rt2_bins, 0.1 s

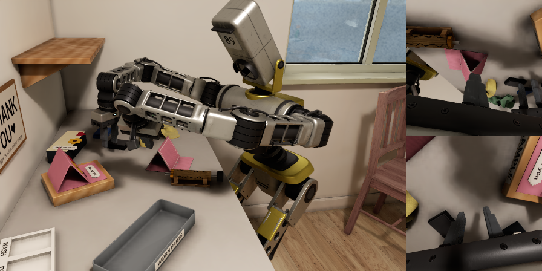R 463 -296 67, 4 -6 -100, 94 33 2, 35. L 432 -89 126, -46 -33 -83, 55 -83 3, 0. Base. Camera 880 633 523, -62 -67 -40, -75 67 4

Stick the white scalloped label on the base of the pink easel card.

0 134 123 129 127 126 142 175 128 128 128 128 128 128 255 128 128 128
